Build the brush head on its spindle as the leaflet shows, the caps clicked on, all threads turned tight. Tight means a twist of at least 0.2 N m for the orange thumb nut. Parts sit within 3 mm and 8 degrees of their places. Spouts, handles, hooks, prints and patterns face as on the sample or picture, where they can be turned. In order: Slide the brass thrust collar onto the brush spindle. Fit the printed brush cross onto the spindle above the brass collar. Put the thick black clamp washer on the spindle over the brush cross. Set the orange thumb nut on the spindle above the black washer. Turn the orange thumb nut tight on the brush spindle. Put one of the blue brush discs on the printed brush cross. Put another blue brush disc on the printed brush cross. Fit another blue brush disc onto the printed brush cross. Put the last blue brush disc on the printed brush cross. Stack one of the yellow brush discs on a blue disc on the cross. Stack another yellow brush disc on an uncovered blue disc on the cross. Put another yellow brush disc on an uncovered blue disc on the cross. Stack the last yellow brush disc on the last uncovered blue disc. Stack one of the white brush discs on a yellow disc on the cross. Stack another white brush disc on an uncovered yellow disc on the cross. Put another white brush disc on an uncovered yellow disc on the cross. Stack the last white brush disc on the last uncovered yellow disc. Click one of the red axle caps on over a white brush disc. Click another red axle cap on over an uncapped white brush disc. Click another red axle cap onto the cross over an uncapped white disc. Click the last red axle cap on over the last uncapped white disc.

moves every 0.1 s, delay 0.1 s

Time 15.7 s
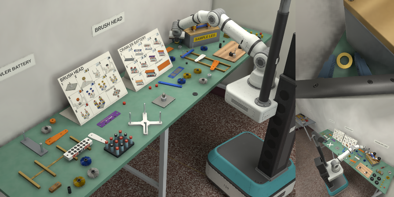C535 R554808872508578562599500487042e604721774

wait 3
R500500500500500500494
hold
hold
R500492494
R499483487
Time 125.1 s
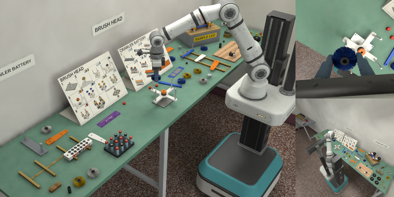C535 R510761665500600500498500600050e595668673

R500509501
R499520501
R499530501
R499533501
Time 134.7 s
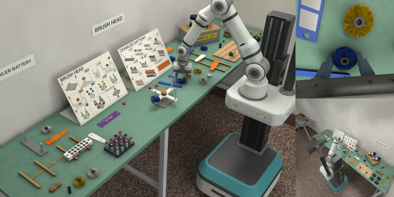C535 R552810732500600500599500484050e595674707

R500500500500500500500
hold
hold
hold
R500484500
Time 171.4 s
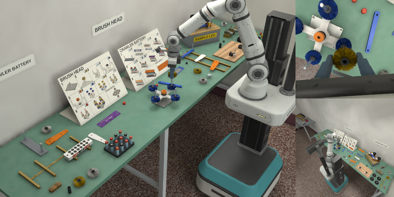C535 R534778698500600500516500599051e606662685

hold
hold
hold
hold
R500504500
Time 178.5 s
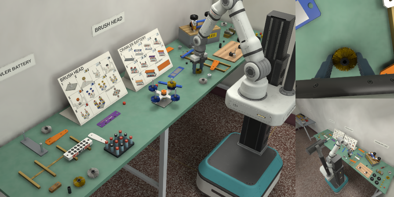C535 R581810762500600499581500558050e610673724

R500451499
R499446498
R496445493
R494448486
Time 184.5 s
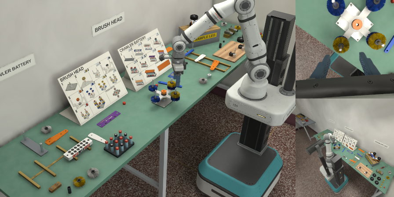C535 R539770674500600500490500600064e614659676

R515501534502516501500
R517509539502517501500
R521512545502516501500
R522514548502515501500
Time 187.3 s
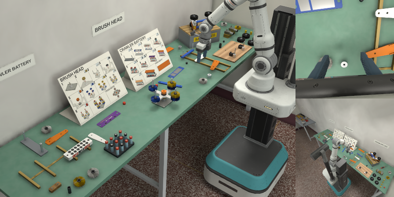C535 R586783758498600508558495581069e639658716

B442499505
B442499504
B443499503
B445499502
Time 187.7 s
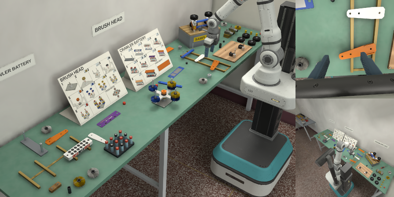C535 R601783776497600508557495582069e654658734

B447499502
B451499501
B456499500
B462498499
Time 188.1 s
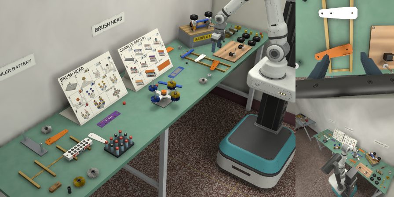C535 R614783792497600507556495582069e667658750

B469498498
B476498496
B483498495
B490498495
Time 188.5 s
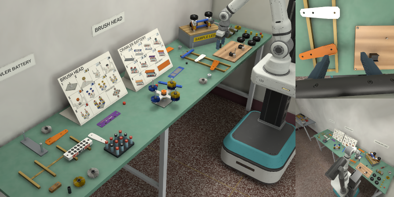C535 R622783801497600507556495583069e676658760

hold
hold
hold
hold
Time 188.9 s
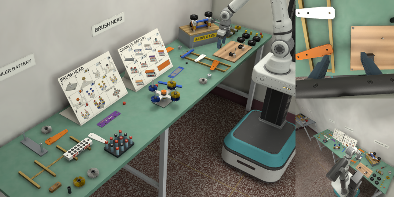C535 R623783804497600507556495583069e677658762

hold
R503488507 B500500500
R508478516500501500500
R513481526501507501500
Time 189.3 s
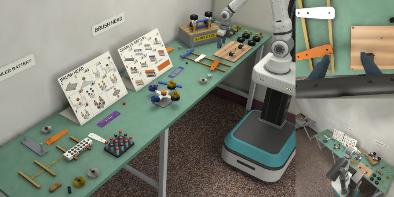C535 R624782804498600507556495583069e678658762

R516493533501513501500
R519500542501516501500
R523500549502516501500
R525500553502516501500
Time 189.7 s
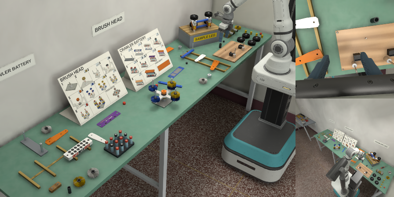C535 R630777817497600509568495574069e682658764

R525500553502516501500
R525501553502516500500
R525501553502516500500
R525501553502516501500
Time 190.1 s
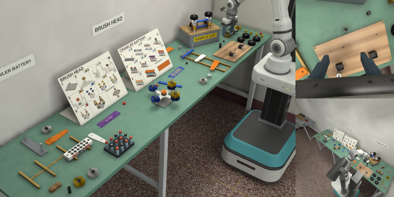C535 R641777839498599511583495556069e682660774

R526500553502517501500
R526500553502516501500
R525501553502516501500
R525501553502516501500
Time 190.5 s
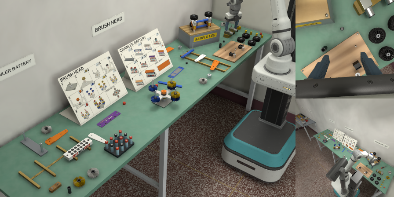C535 R651777860500599513593496536069e683664785

R525500552502516500500
R525500552502516500500
R525501552502517501500
R525501553502517501500
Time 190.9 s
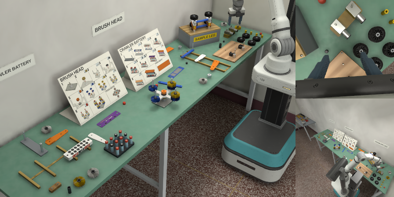C535 R662777881502599515599496514069e685671798

R525500553502516501500
R525500552502516501500
R525500552502516501500
R525501551502516501500
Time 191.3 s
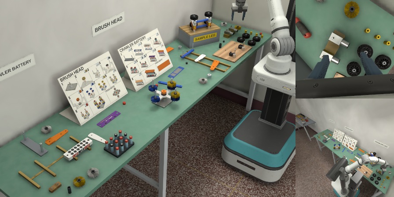C535 R672777903504599517599498490069e688681812

R524501550502515501500
R521500543502513501500
R516500533502510500500
R508500518502506500500
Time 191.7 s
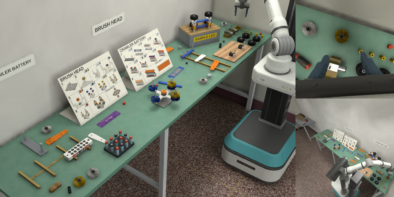C535 R682777923506598517595500469069e692695825

hold
hold
R500499500
hold
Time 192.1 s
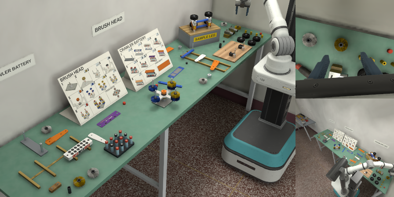C535 R685777927507598518593500464069e692699828

hold
R498501505
R496505510
R495519514
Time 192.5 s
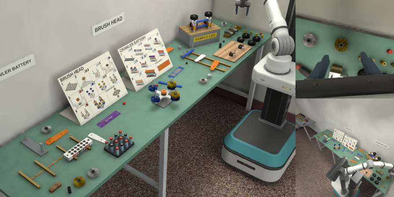C535 R685777928507598519593500464069e692700828

R496532513
R497539509
R499537503
R500531500
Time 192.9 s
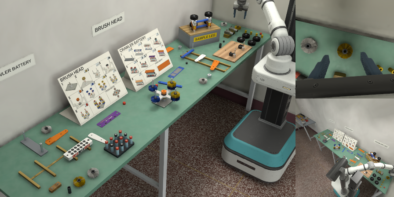C535 R683789933507598518593500464069e691710834

R500524500
R500514500
hold
hold
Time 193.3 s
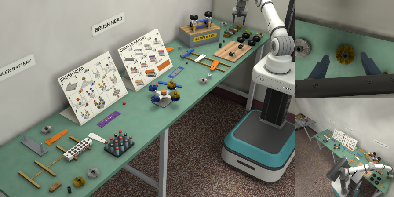C535 R683799934507598518593500464069e691714835

hold
R500509499
R500517499
R500520499
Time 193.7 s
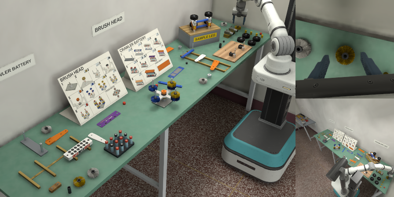C535 R683800933507598519593500464069e691714835

R500517500
R500515500
R500513500
R500507500
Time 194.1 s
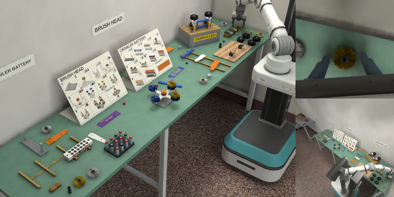C535 R683807933507598518593500464069e691717837

hold
hold
R500500500500500500479
hold
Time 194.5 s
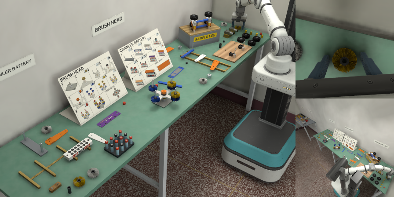C535 R683809933507598519593500464069e690718837

hold
hold
hold
hold
R500483500500500500496
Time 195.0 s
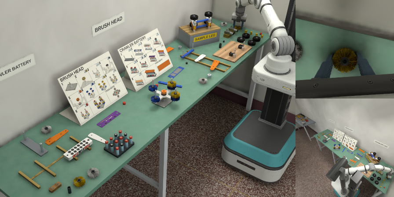C535 R683809933507598519593500464050e691718837

R500466500
R499450500
R499447498
R496445492
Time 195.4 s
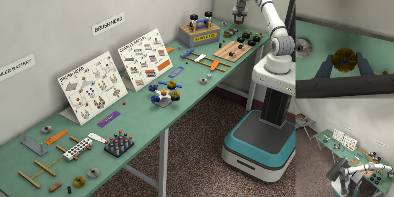C535 R683795933507598519593500464050e691713835

R493449482
R486463468500497500500
R481479456499495500500
R477493449499494500500
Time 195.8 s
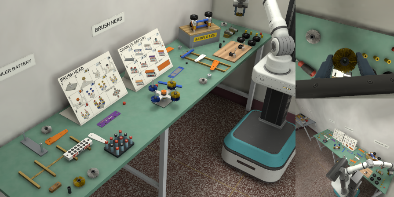C535 R679778924506598519594500467050e690698827

R477501448499494500500
R477506448500494500500
R477507447500495500500
R477507447499495500500
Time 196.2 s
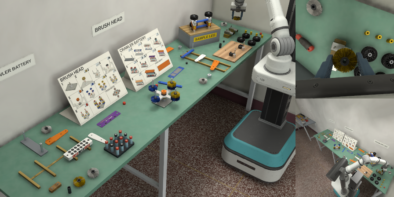C535 R669778903505598520597500475050e687682813

R477507448499495500500
R478507448499495500500
R478506449500495500500
R481505456500496500500
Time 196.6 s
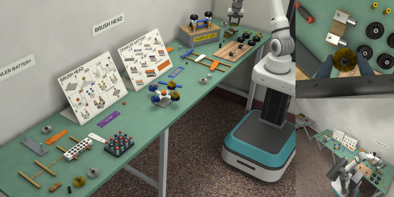C535 R660781882504598520598500481050e684673800

R486504467499497500500
R492503482
R497501493
hold
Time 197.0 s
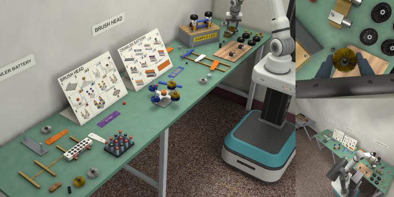C535 R655783870503598519599500485050e682668793

hold
hold
B503500500
B507500500
B512500500
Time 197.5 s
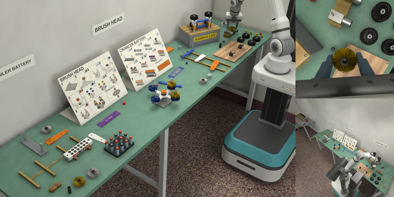C535 R655783870503598519599500485050e682668792

B517500500
B523500499
B529500499
B534500499
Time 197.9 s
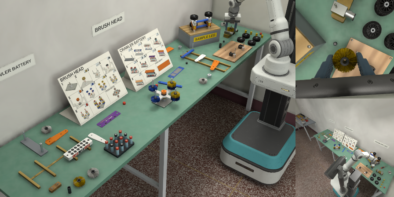C535 R651783865503598519599500485050e677668787

B538500498
B542500498
B547500497
B551500496
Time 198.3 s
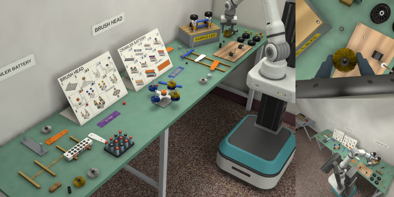C535 R641783853503598519599500485050e668668775

B555499496
B558499495
B561499496
B564500497
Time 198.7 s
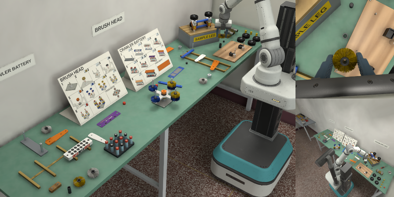C535 R628783836503598519599500484050e655668758

B566500497
B568500497
B569500496
B570500497
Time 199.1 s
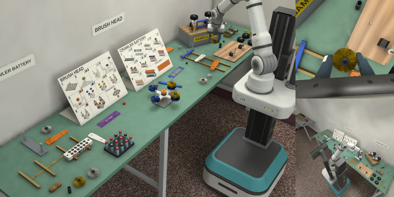C535 R612783815503598519599500484050e638668737

B571500496
B571500496
B571500495
B570500495
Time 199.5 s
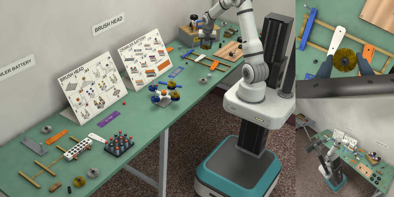C535 R594783793503598519599500484050e620668715

B569500495
B568500495
B566499495
B563499495
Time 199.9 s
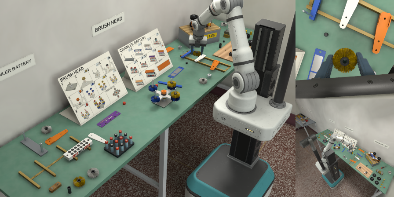C535 R576783771503598519599500483050e602668693

B560499495
B558499496
B555500496
B551500497
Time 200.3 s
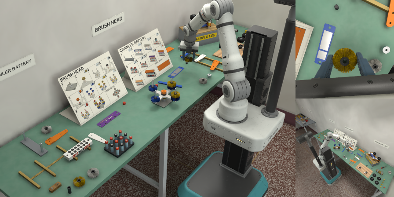C535 R561783752504598519598500483050e586668674

B546500497
B542500496
B538500496
B533500496
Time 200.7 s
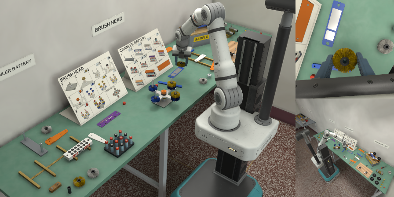C535 R549783737504598519598500482050e574668659

B528500496
R500500501 B523500496
B517500496
B512500496
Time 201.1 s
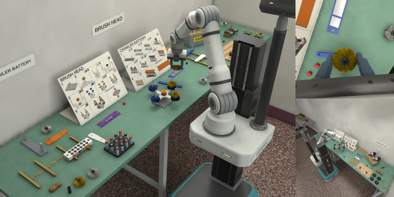C535 R542783728504598519598500482050e566668650

B507500496
hold
hold
hold
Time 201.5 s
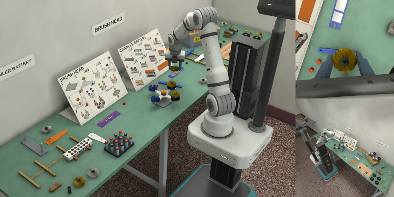C535 R539783726504598519598500482050e564668648

R496486497 B500500500
R492474492500499500500
R484475484500495500500
R476487477500490500500
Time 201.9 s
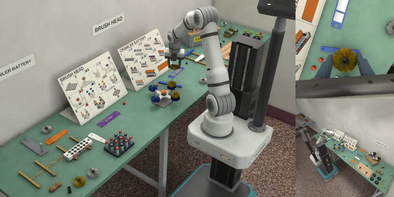C535 R538778725504598519598500483050e565666644

R466495470500487500500
R462498464500487500500
R460499462500486500500
R460500462499486500500
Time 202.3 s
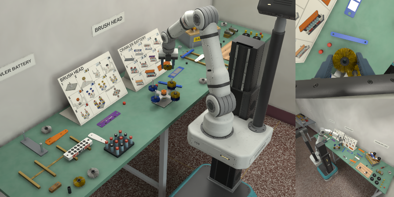C535 R526774713501598520600500498050e562663637

R461500463499486501500
R463501465500487501500
R473506474500491501500
R484511485500495500500
